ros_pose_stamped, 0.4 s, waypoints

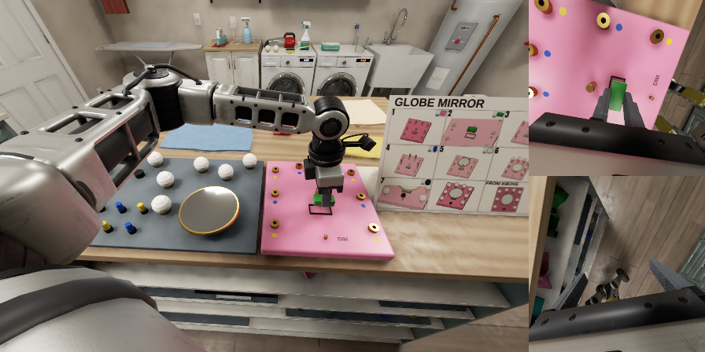R 273 -402 1016, 15 -8 -98, -50 -87 0, 110. L 464 60 983, 7 -16 -99, -90 -43 0, 23. Base. Head 28 43. Camera 113 39 1350, 65 34 -68, 47 -88 0
right_pose: {position: {x: 0.2730, y: -0.4019, z: 1.0158}, orientation: {x: 0.963, y: -0.255, z: 0.084, w: 0.022}}
right_gripper: {position: 0.1100}
left_pose: {position: {x: 0.4644, y: 0.0596, z: 0.9832}, orientation: {x: 0.841, y: -0.534, z: 0.073, w: 0.046}}
left_gripper: {position: 0.0228}
base: {forward: 0.0000, left: 0.0000, turn_left: 0.000}
head: {pan: 0.489, tilt: 0.749}

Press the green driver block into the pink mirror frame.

right_pose: {position: {x: 0.2730, y: -0.4018, z: 1.0158}, orientation: {x: 0.963, y: -0.255, z: 0.084, w: 0.022}}
left_pose: {position: {x: 0.4643, y: 0.0592, z: 0.9782}, orientation: {x: 0.841, y: -0.534, z: 0.071, w: 0.046}}
left_gripper: {position: 0.0002}
base: {forward: -0.0001, left: 0.0001, turn_left: 0.000}
